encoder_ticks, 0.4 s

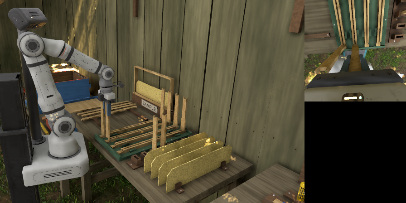R joints -12 -19 140 0 59 -4, 296 49 199, 1 0 -100, 28 -96 0, 26. Torso joints 400. Base. Camera 65 -1247 748, 33 88 -34, 94 -34 3
1914,1829,3644,2047,2716,2000,26,400,0,0,2048

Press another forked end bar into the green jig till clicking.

1912,1849,3650,2047,2689,2001,0,400,0,0,2048
